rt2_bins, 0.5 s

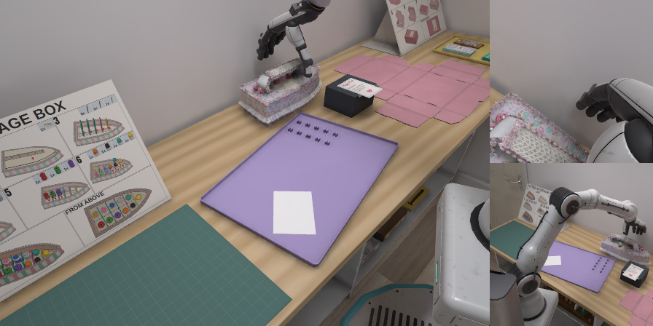R 661 -411 138, 1 0 -100, 91 -42 0, 136, tips 21 -31 166, 30 163 168, 6 164 168, -18 165 163, -40 160 136. Base. Camera 327 534 570, 36 -68 -64, -90 -42 -5

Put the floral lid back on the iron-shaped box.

0 98 141 186 128 128 128 1 128 128 128 128 128 128 128 128 128 128 128 128 128 128 128 128 128 128
